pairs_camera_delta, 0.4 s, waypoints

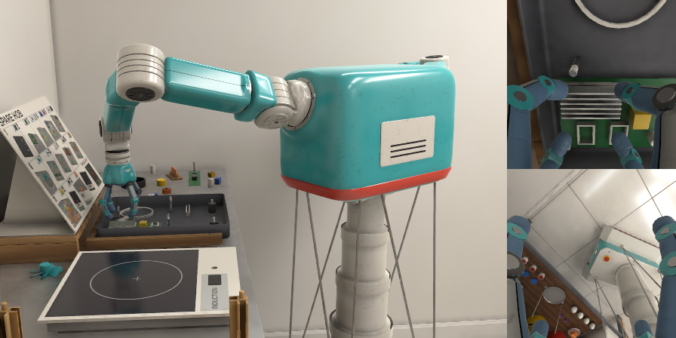R 318 -93 1925, 0 97 23, 24 22 -95, 126, tips 0 -73 123, 72 0 123, 0 72 123, -72 0 123. L -334 106 1414, 1 97 24, 62 -20 76, 58, tips 0 35 123, 36 0 123, 0 -36 123, -36 0 123. Base. Camera 1296, 0 -97 -24

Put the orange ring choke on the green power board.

R: position x=+0 y=+0 z=+0 | L: position x=+3 y=-26 z=+14 grip=-11 thumb thumb_x=+0 thumb_y=-6 thumb_z=+0 index index_x=-8 index_y=+0 index_z=-1 middle middle_x=+0 middle_y=+8 middle_z=-1 ring ring_x=+8 ring_y=+0 ring_z=-1 | base forward=+0 left=+0 turn_left=+0.0
